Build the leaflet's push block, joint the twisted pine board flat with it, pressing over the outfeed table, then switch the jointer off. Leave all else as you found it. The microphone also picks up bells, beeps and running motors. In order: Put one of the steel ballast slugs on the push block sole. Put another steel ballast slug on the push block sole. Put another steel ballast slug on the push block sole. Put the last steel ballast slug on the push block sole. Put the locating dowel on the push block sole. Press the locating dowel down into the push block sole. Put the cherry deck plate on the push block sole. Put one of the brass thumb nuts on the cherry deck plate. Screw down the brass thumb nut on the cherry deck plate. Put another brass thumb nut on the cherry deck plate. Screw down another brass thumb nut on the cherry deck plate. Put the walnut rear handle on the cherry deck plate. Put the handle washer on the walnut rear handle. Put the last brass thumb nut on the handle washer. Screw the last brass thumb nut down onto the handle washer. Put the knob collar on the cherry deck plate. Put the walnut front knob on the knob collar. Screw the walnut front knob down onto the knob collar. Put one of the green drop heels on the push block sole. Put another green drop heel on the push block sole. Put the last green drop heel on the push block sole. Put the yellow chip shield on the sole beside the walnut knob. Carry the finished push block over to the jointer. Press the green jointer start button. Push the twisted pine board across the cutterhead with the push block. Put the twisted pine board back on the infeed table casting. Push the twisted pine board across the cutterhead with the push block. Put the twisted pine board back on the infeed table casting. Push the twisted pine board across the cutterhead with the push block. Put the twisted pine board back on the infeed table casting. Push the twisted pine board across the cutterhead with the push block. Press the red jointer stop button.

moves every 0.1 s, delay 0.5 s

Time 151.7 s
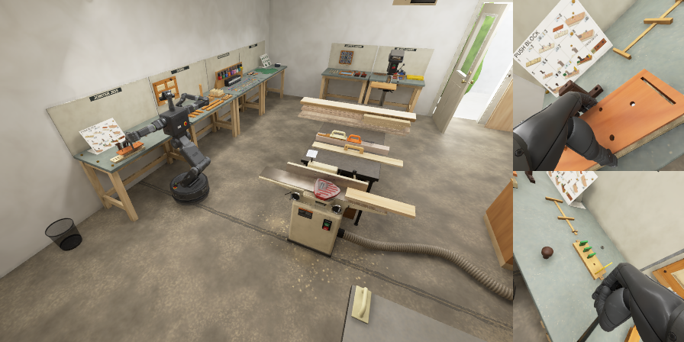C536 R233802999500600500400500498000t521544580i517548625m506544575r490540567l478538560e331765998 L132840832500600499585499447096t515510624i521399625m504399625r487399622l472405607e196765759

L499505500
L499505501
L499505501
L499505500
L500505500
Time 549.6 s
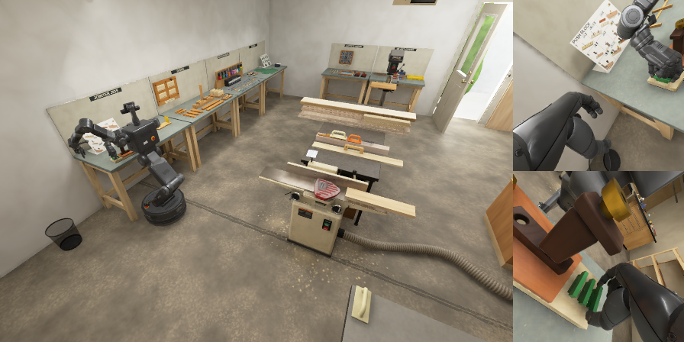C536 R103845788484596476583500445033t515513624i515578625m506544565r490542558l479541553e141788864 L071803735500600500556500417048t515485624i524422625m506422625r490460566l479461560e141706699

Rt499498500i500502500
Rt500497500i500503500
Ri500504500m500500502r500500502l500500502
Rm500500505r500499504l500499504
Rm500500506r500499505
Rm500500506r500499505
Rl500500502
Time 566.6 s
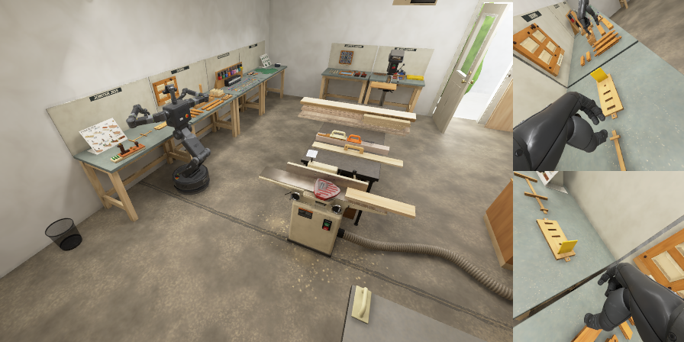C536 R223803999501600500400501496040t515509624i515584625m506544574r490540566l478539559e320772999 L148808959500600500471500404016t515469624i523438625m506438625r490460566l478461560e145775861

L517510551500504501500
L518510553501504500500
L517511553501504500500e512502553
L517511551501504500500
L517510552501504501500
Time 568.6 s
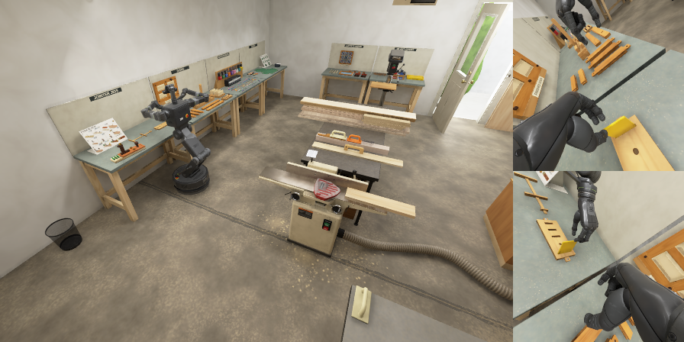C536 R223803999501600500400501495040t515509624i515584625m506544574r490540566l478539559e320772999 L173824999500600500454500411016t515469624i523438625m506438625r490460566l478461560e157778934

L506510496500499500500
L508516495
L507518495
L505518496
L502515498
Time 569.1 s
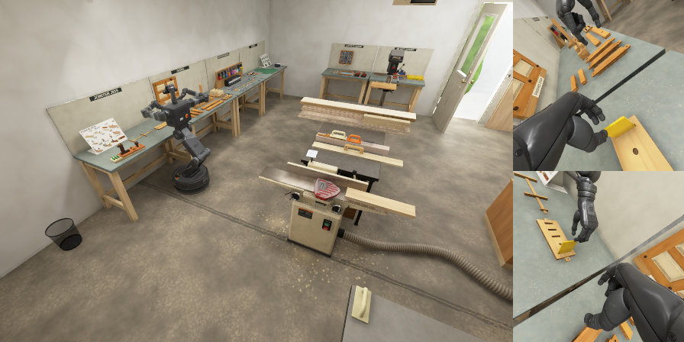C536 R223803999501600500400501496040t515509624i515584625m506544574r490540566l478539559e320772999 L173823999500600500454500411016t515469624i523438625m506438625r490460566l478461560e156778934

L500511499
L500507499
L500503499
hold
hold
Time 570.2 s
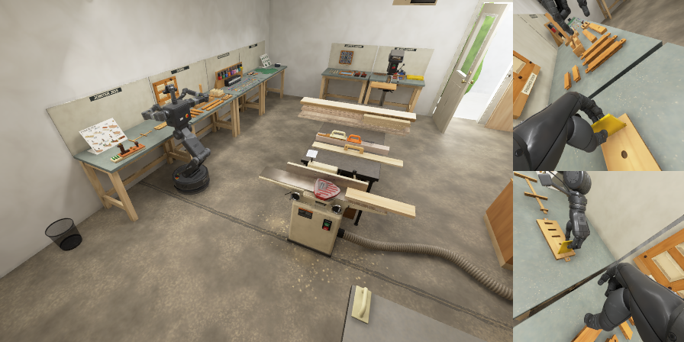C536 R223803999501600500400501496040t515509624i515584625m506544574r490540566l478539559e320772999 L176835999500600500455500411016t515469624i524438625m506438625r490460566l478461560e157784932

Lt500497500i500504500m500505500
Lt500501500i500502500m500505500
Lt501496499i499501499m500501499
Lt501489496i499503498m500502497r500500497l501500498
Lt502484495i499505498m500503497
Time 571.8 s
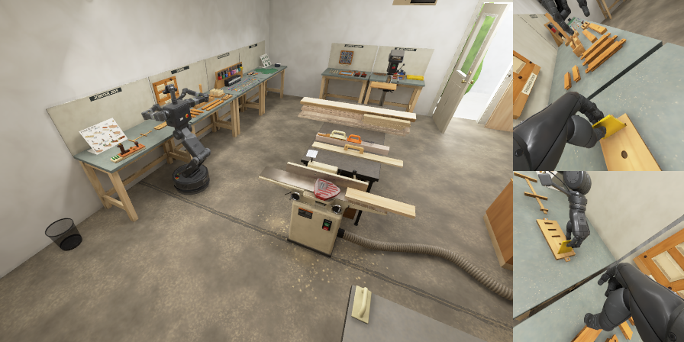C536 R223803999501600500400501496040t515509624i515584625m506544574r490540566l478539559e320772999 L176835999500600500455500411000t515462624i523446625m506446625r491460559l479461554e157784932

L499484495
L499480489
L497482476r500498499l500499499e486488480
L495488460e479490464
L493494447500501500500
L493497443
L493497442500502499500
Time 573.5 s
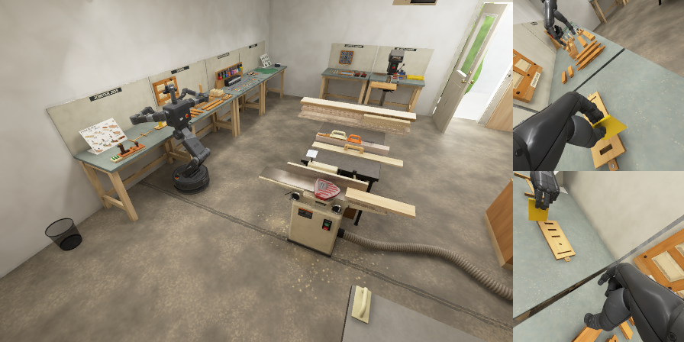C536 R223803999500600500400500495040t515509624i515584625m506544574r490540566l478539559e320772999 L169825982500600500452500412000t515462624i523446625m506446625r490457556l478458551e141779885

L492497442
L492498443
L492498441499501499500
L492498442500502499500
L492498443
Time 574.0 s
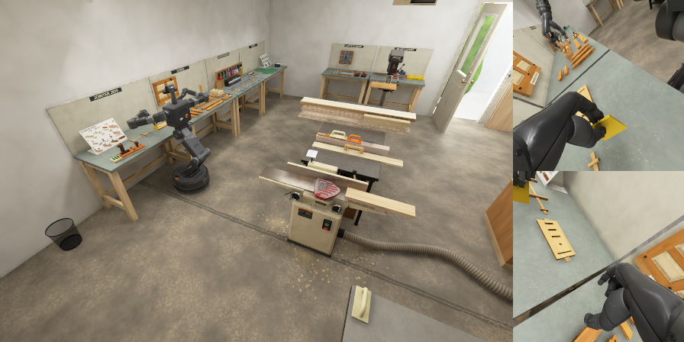C536 R224803999500600500400500495040t515509624i515584625m506544574r490540566l478539559e320772999 L165825953500600501450501414000t515462624i523446625m506446625r490457556l478458551e147778856

L492498443499502500500
L492498442t500488496i499506498m500505498
L491497442499502500500
L491497443
L492498444e535491481
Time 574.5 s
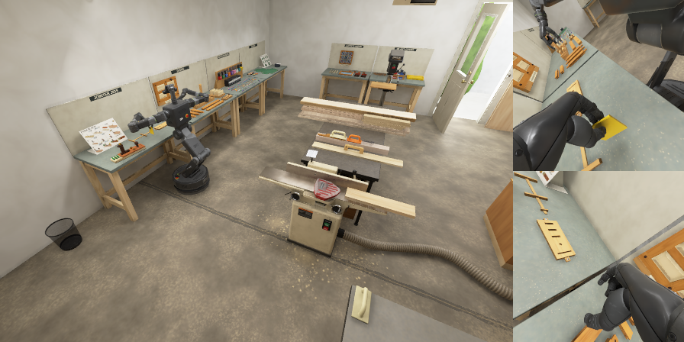C536 R224803999500600500400500496040t515509624i515584625m506544574r490540566l478539559e320772999 L161824923500600500448500415000t515462624i523446625m506446625r490457556l478458551e164775830

L492499443499501499500
L491498444500502500500
L491498443
L492498450499502500500
L493498460
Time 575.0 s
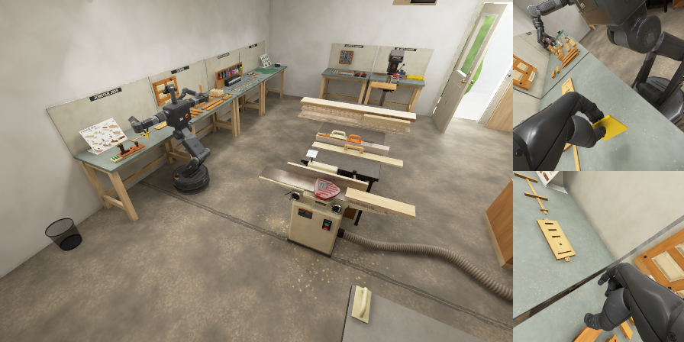C536 R224802999500600500400500496040t515509624i515584625m506544574r490540566l478539559e320772999 L157822895499600500446500416000t514461624i524446625m506445625r490457556l478458551e185768814

L495499474
L497500488
hold
hold
hold
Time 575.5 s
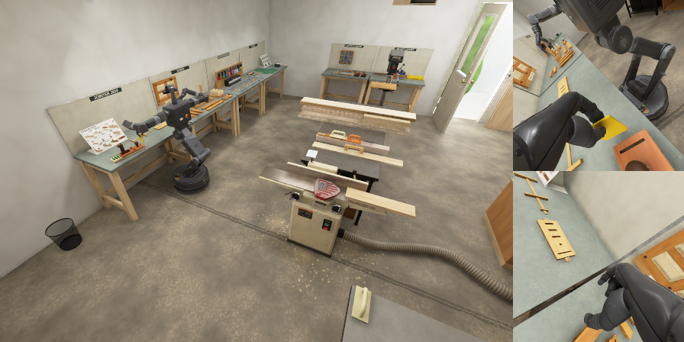C536 R224802999500600500400500495040t515509624i515584625m506544574r490540566l478539559e320772999 L153822866500600501444500417000t514461624i524447625m506445625r490457556l478458551e200764808

hold
hold
L499500502
hold
hold
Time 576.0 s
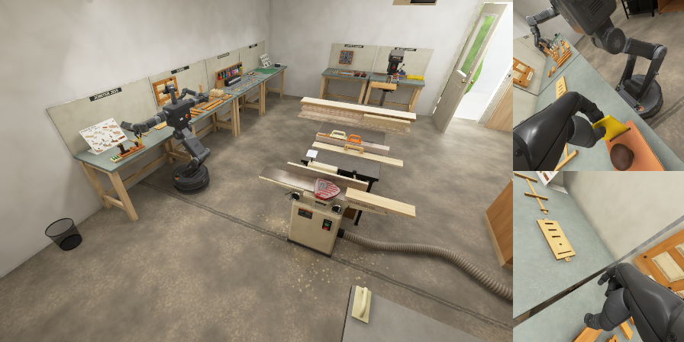C536 R224802999500600500400500496040t515509624i515584625m506544574r490540566l478539559e320772999 L152822859500600500443500418000t514461624i524447625m506445625r490457556l478458551e201764807

hold
L499500500502499500500
L499501498503499501500
L500502496504498502500
L501502496505497503500
L501503496506497503500
L500504496505498503500t501489496m499507497
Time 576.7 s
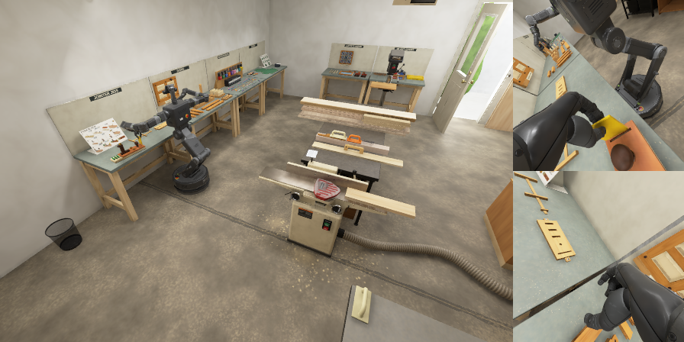C536 R224802999500600500400500496040t515509624i515584625m506544574r490540566l478539559e320772999 L152822860500600500443500418000t514461624i524447625m506445625r490457556l478458551e201764807

L500504498503499502500
L499504500
hold
hold
hold
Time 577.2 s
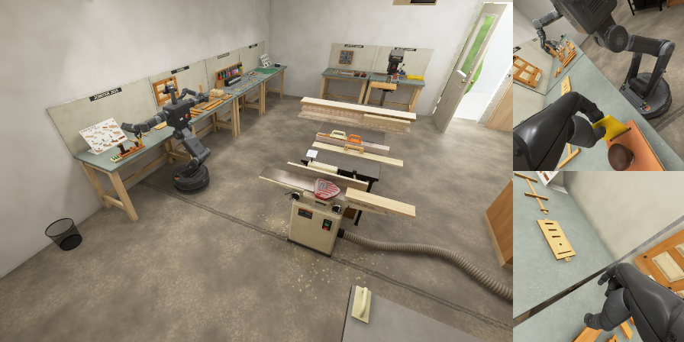C536 R224802999500600500400500496040t515509624i515584625m506544574r490540566l478539559e320772999 L152823858496600507446504416000t514461624i524447625m506445625r490457556l478458551e206763806

hold
L500500500
L500501500
L500502500
L499502500
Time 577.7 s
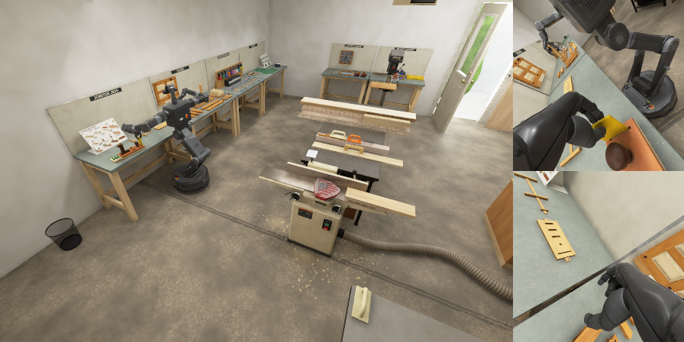C536 R224802999500600500400500496040t515509624i515584625m506544574r490540566l478539559e320772999 L152824858494599510447505416000t514462624i523447625m505446625r490457556l478458551e207763806

L499503500
L500503500
L501502500
L502500499
L501500499
L500500500500500499500
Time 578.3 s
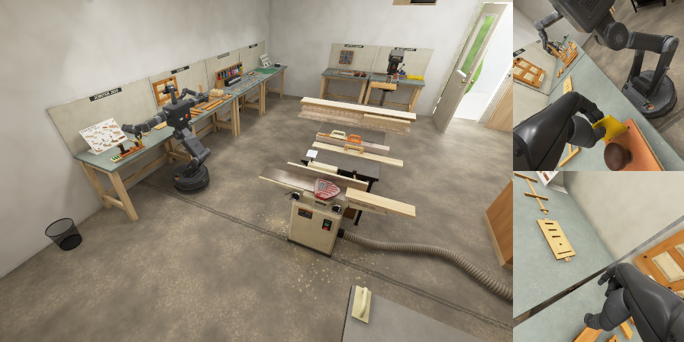C536 R224802999500600500400500496040t515509624i515584625m506544574r490540566l478539559e320772999 L152825858494599510447505416000t514462624i523447625m505446625r490457556l478458551e207763806

L499501501499500498500
L497501502498500497500
L496501502498500497500
L496500502498499496500
L496501503498500496500
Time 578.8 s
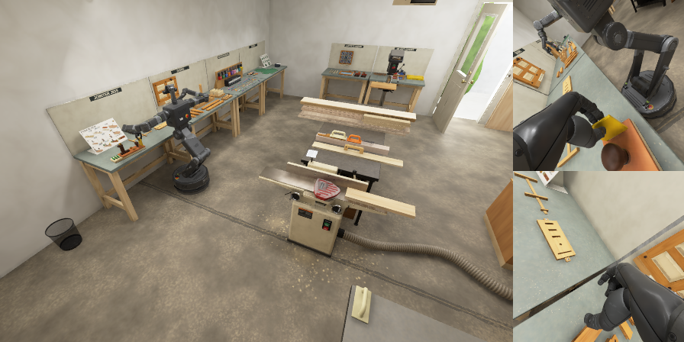C536 R224802999500600500400500496040t515509624i515584625m506544574r490540566l478539559e320772999 L153826857494599510447505415000t514462624i523447625m505446625r490457556l478458551e208762806

L496501503498500497500
L497502502498500498500
L498503501
L499505501
L499505501
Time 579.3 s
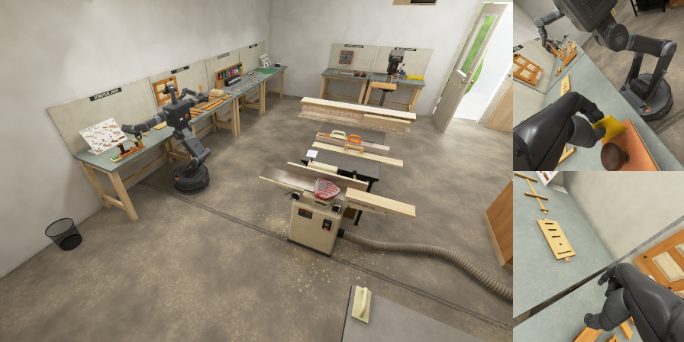C536 R224802999500600500400500496040t515509624i515584625m506544574r490540566l478539559e320772999 L152827858500600507448506415000t514462624i523447625m505446625r490457556l478458551e205763807

L499505501
L499505501
L499505501
L499504500
hold
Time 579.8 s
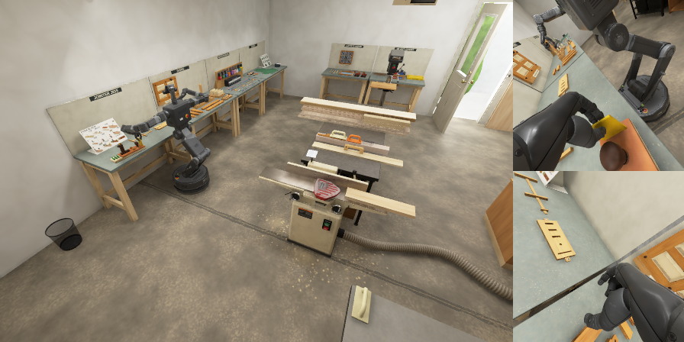C536 R224802999500600500400500496040t515509624i515584625m506544574r490540566l478539559e320772999 L152829858502600505448505415000t514462624i523447625m505446625r490457556l478458551e202764807

hold
L499499501
hold
hold
hold
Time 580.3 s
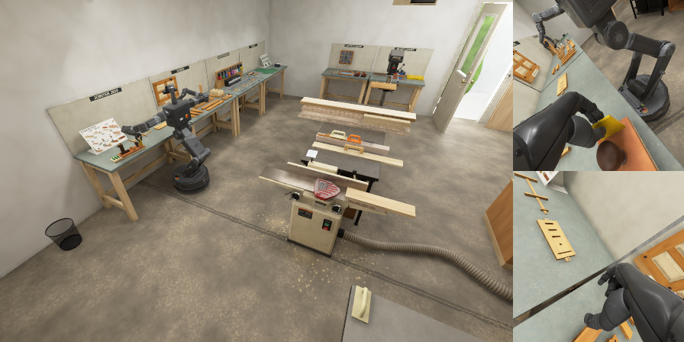C536 R224802999500600500400500496040t515509624i515584625m506544574r490540566l478539559e320772999 L152831858502600505448505415000t514462624i523447625m505446625r490457556l478458551e201764808

hold
hold
R496493496 Lt501494498i499503499m500503498
R493486490 Lt499500500i500501500m500501500
R489476482 Lt500501500i500499500m500499500
R487471477 Lt500501500i500498500m500498500
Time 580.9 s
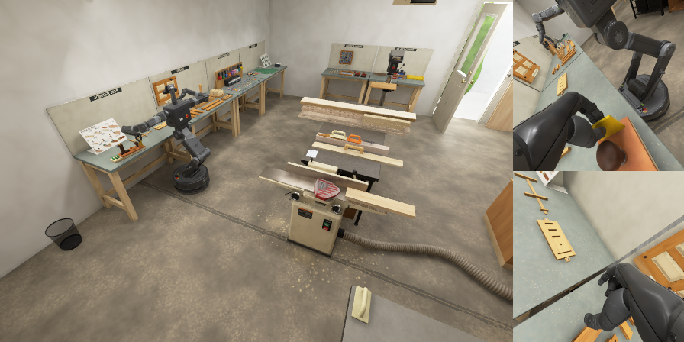C536 R224802999500600500400500496040t515509624i515584625m506544574r490540566l478539559e320772999 L152831858502600505448505415000t514462624i523447625m505446625r490457556l478458551e201764808

R487473479500501500500 Lt500502500i500497500m500497500
R490480484 Lt500502500i500497500m500497500
R495490492 L499496501t500503500i500496500m500496500r500500501l500500501
L499491501t501501500r500502504l500502504
L500482501t501501500i500497500r500501504l500501503
L500475500m501499500r500502506l500501504
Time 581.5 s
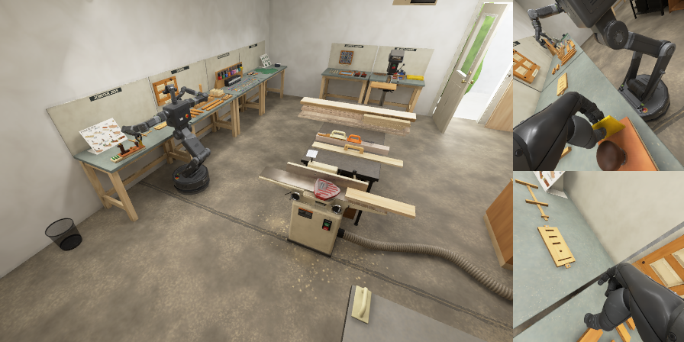C536 R220794999500600500400500496040t515509624i515584625m506544574r490540566l478539559e316771999 L152831858502600505448505415004t514464624i523445625m505445625r490457556l478458551e201764808

L499473500
L498476501500499499500r500500504l501502504
L496482505500496499500r500500502
L494487509499491499500r500500502l501501503
R499499501 L491486513499486500500r500500502
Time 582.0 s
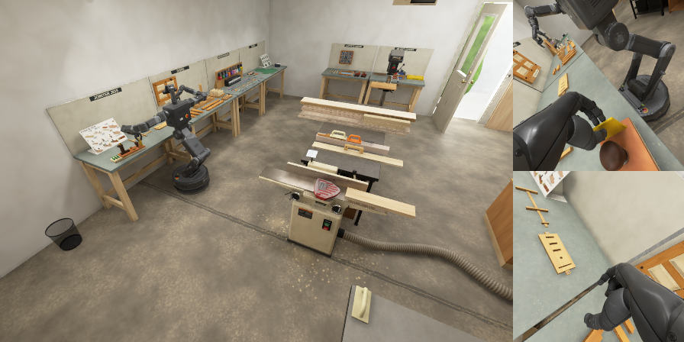C536 R218789999500600500400500496040t515509624i515584625m506544574r490540566l478539559e313770999 L151828858502600505448505415011t515466624i523441625m506440625r490459559l478460554e202763807

L489483516499482500500r500500502e503504499
L488481518499480500500e503504499
L488481519499479500500e501501500
L488482519499479500500
L487481519499479500500
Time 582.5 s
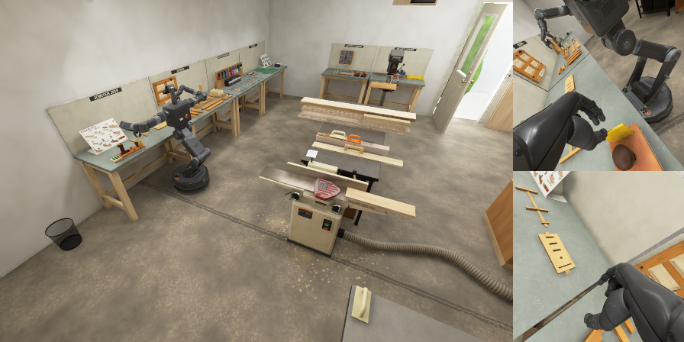C536 R218789999500600500400500496040t515509624i515584625m506544574r490540566l478539559e313770999 L151817860502600505453505412012t515467624i523440625m506439625r490460564l479461558e203763807

L487481518500480500500
L488481518500480500500
L488482518499480500500
L488482518499480500500
L487482518499480500500
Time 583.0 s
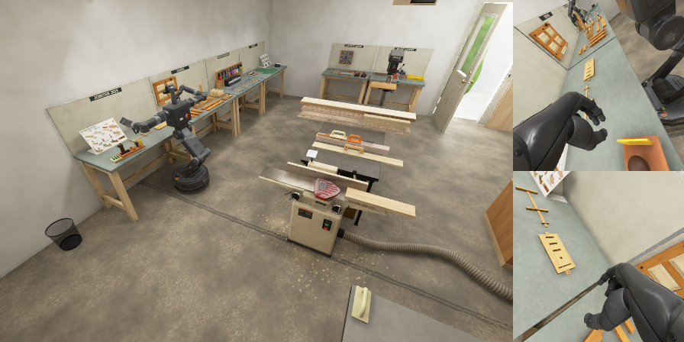C536 R218789999500600500400500496040t515509624i515584625m506544574r490540566l478539559e313769999 L145809868501600503485503401012t515467624i523440625m506439625r490460566l479461559e204764807

L487481518499479500500
L487481519499479499500
L488481518500480499500
L490485515500483500500
L492488512500487500500
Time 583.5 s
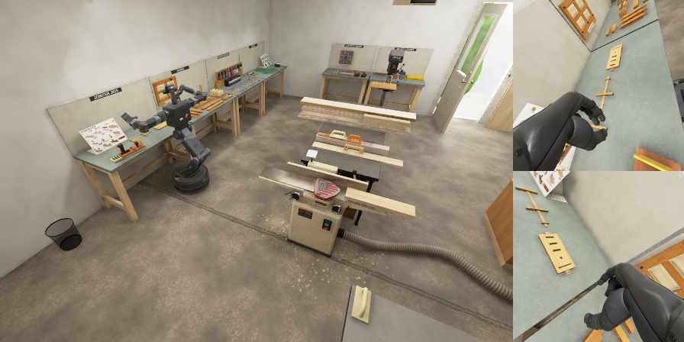C536 R218789999500600500400500496040t515509624i515584625m506544574r490540566l478539559e313769999 L139799877500600502520502402012t515467624i523440625m506439625r490460566l479461559e202763807

L495494506500493500500
hold
hold
hold
L499500501
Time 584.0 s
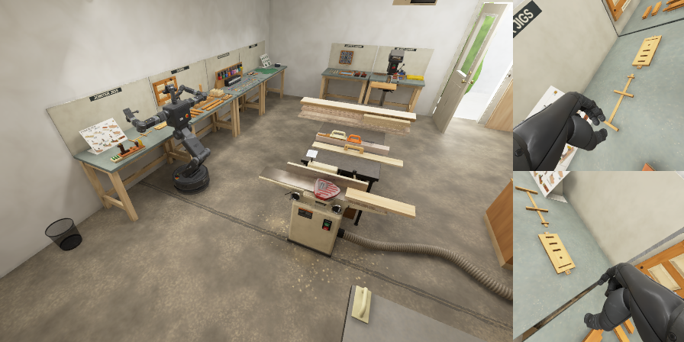C536 R218789999500600500400500496040t515509624i515584625m506544574r490540566l478539560e313769999 L134790886500600501552501414012t515467624i523440625m506439625r490460566l479461559e195764810

hold
hold
R497501500
hold
hold
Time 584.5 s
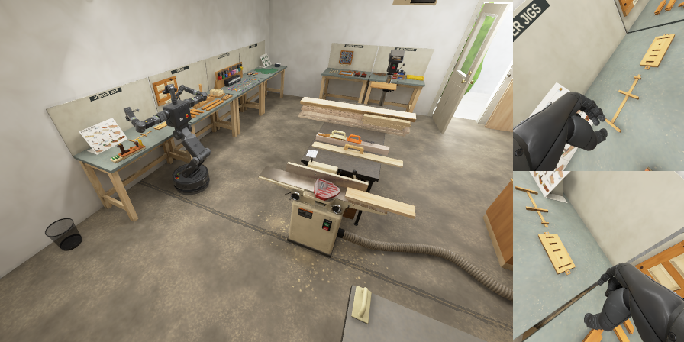C536 R218789999500600500400500496040t515509624i515584625m506544574r490540566l478539559e313769999 L133789887500600501557501418012t515467624i523440625m506439625r490460566l479461559e193764810

hold
R499500501
B499503499
B497507498
B496511497
B494514496
B493518495
B491523494
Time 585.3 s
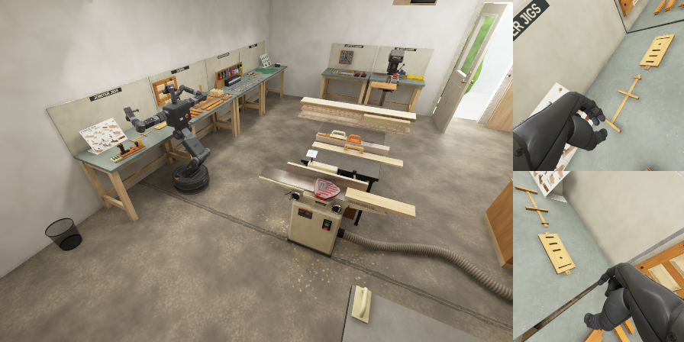C536 R217789999500600500400500496040t515509624i515584625m506544574r490540566l478539559e313769999 L133789887500600501557501418012t515467624i523440625m506439625r490460566l479461559e193764810

B490527493
B488530492
B487533491
B485537490
B484541489
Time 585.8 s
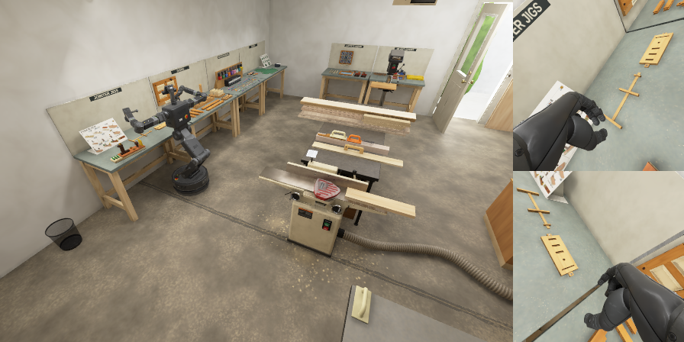C536 R218789999500600500400500498040t515509624i515584625m506544574r490540566l478539560e314769999 L132789883500600501556500417012t515467624i523440625m506439625r490460566l479461559e191764804

B482544488
B482547487
B481550487
B479554486
B478555485
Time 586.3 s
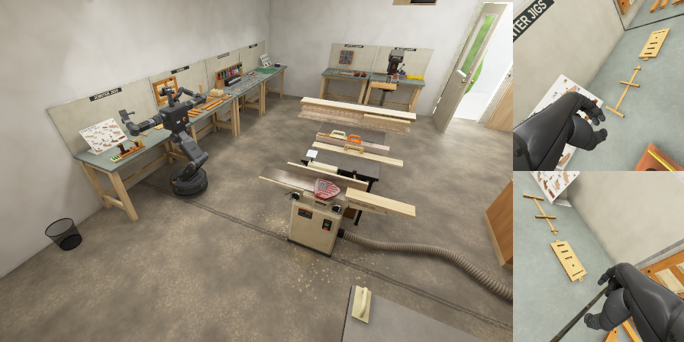C536 R220789999500600500400500501040t515509624i515584625m506544574r490540566l478539559e315769999 L128789868500600501553500415012t515467624i523440625m506439625r490460566l479461559e185764788

B478558484
B477559484
B476562484
B475565483
B475567482
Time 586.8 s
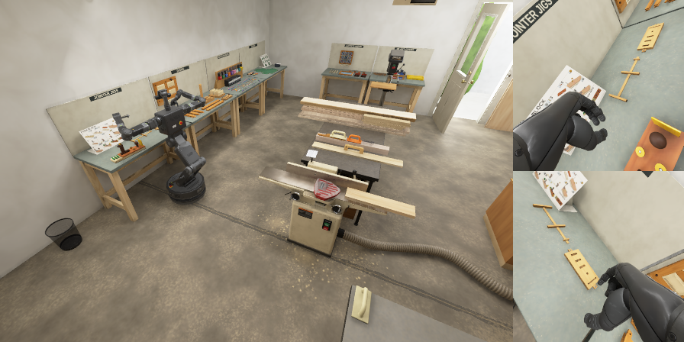C536 R222789999500600500400500506040t515509624i515584625m506544574r490540566l478539560e317769999 L122789847500600501549501413012t515467624i523440625m506439625r490460566l479461559e175764764

B474568481
B474568482
B473570481
B473570481
B473572481
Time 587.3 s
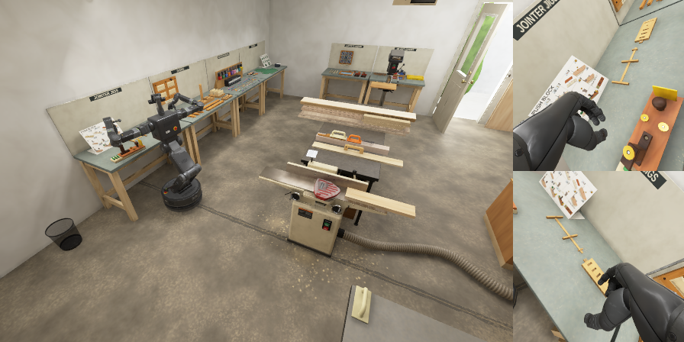C536 R223789975500600500401500512040t515509624i515584625m506544574r490540566l478539559e317769961 L114789820500600501544500410012t515467624i523440625m506439625r490460566l479461559e161764734

B473571481
B473571481
B473571481
B473571481
B473571481
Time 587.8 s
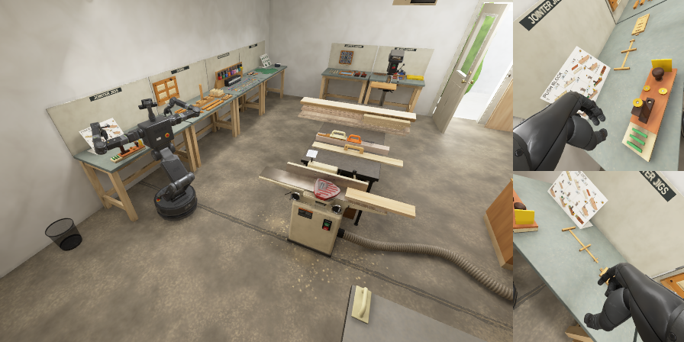C536 R221789937500600500402500519040t515509624i515584625m506544574r490540566l478539559e314769916 L101789790500600501537501407012t515467624i523440625m506439625r490460566l479461559e142764701

B473570481
B473569482
B474566482
B475566482
R499500502 B476564482
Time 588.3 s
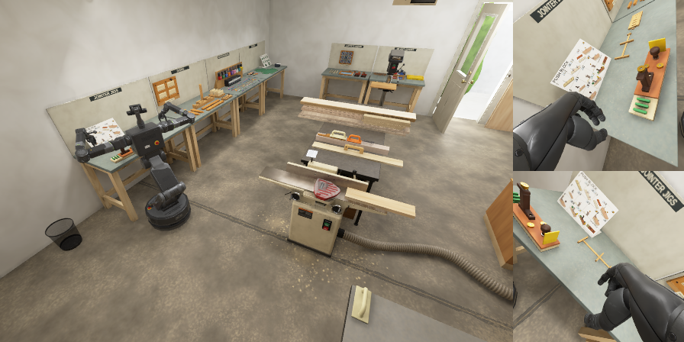C536 R216789898500600500403500526040t515509624i515584625m506544574r490540566l478539559e308769871 L086789760500600501530501405012t515467624i523440625m506439625r490460566l479461559e121764669

B476562483
B477560484
B478558485
L500499501 B479555485
B479552486
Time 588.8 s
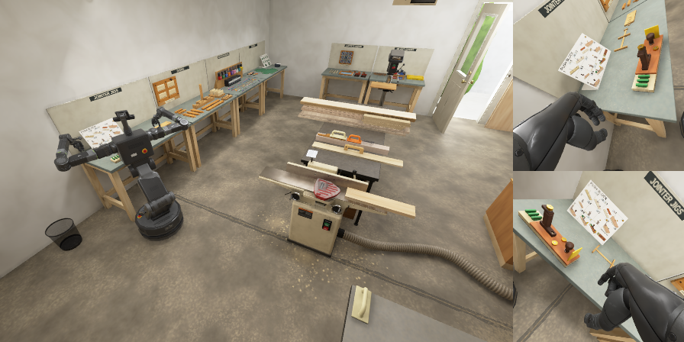C536 R210789861500600500405500532040t515509624i515584625m506544574r490540566l478539559e299769828 L070789733500600501524501403012t515467624i523440625m506439625r490460566l479461559e099764640

B480549487
B482547488
B484543488
B485540489
B486536490
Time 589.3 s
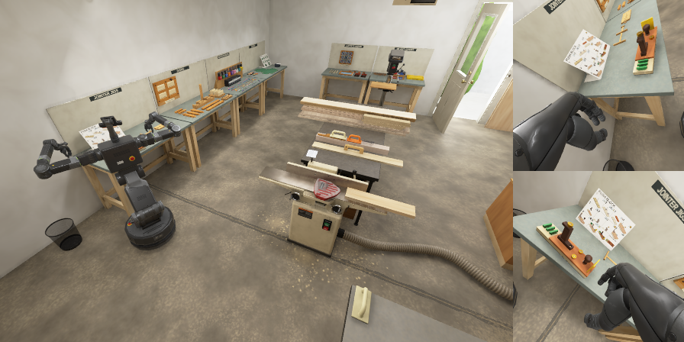C536 R201789830500600500407500538040t515509624i515584625m506544574r490540566l478539559e289769792 L055789710500600501518501402012t515467624i523440625m506439625r490460566l479461559e077764616

B487532492
B488528492
B490526493
B492521494
B493518496
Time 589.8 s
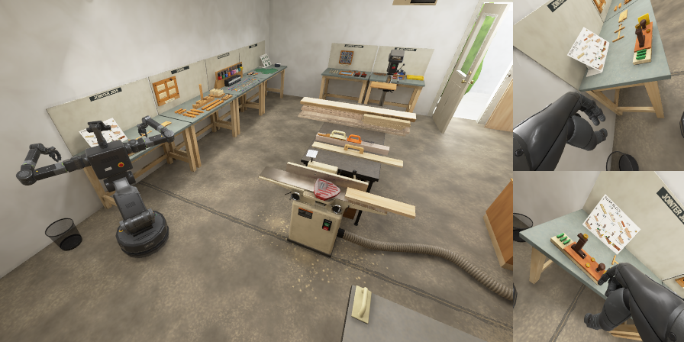C536 R194789807500600500409500542040t515509624i515584625m506544574r490540566l478539559e279769764 L042789693500600501513501401012t515467624i523440625m506439625r490460566l479461559e060764598

B495513497
B496509497
B498505498
hold
hold
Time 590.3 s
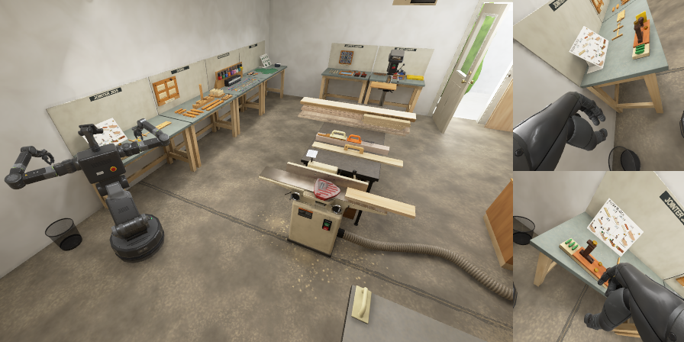C536 R189789792500600500411500545040t515509624i515584625m506544574r490540566l478539559e273769747 L034789683500600501511501401012t515467624i523440625m506439625r490460566l479461559e049764587

hold
hold
hold
hold
hold
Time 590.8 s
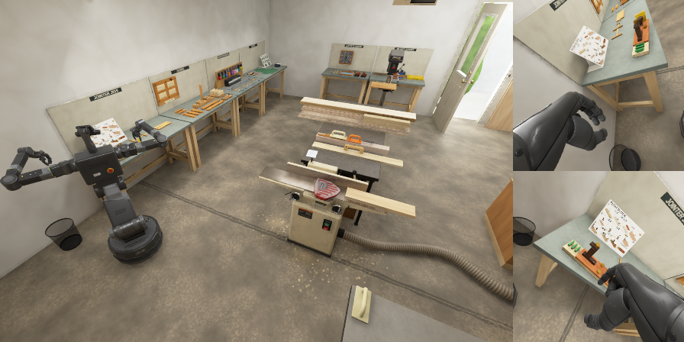C536 R187789788500600500411500545040t515509624i515584625m506544574r490540566l478539559e271769742 L031789680500600501510501400012t515467624i523440625m506439625r490460566l479461559e046764584

hold
hold
R500495501e501492498 L500495501e502493499
R500487500e502480497 L500487500e503481498
R499479500e503469496 L499479500e503469497
